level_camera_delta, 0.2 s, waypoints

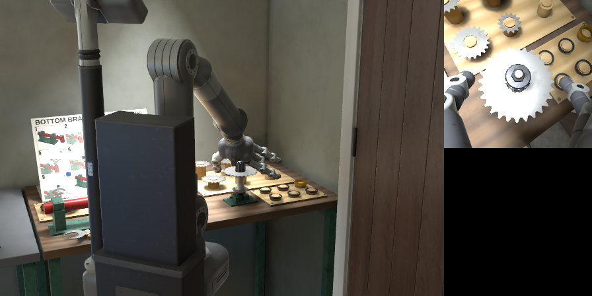R 59 571 1816, 13 75 64, 98 -2 -19, 131, tips 0 -78 176, 30 124 157, 0 76 178, -30 125 157. Base. Camera 683, 0 26 96, 100 1 0

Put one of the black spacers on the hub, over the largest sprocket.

R499486501500500500479t500510500i500500500m500489500r500500500 B500500500
